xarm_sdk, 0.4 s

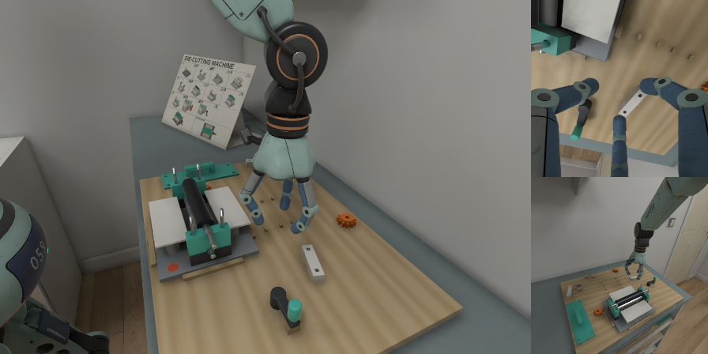R 495 -171 951, -1 1 -100, 98 -18 -1, 55, tips 0 -35 147, 31 18 147, -31 18 147. Base. Camera 308 -504 1237, 37 79 -49, 91 -41 3
arm.set_servo_cartesian([495.0, -171.5, 951.1, -179.5, -0.6, 79.4])
arm.set_gripper_position(328)
arm.move_thumb(0.0, -35.4, 146.7)
arm.move_index(30.6, 17.7, 146.6)
arm.move_middle(-30.8, 17.9, 146.6)
base.move(0.0, 0.0, 0.0)

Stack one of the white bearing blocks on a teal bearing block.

arm.set_servo_cartesian([539.9, -217.5, 909.0, -179.8, -0.1, 75.2])
arm.set_gripper_position(325)
arm.move_thumb(0.0, -35.5, 146.8)
arm.move_index(31.0, 18.2, 146.7)
arm.move_middle(-30.6, 17.7, 146.6)
base.move(0.2, 0.0, 0.0)
